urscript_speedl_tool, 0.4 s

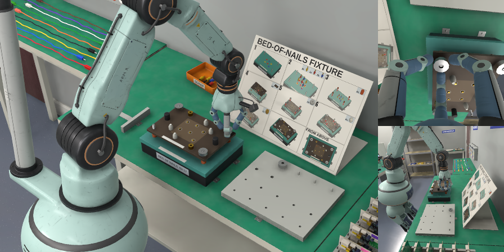R 58 1169 1386, 0 100 0, -91 0 -40, 32, tips 0 -24 147, 21 12 146, -21 12 147. Base. Camera 2081, -3 64 77, 100 5 0

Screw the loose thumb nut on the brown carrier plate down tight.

speedl(in_tool([0.000, 0.000, 0.000, 0.00, 0.00, 0.03]), a=5)
rq_move(238)
set_thumb([0.000, 0.012, 0.000])
set_index([-0.013, -0.009, 0.000])
set_middle([0.017, -0.010, 0.000])
set_base([0.000, 0.000, 0.000])
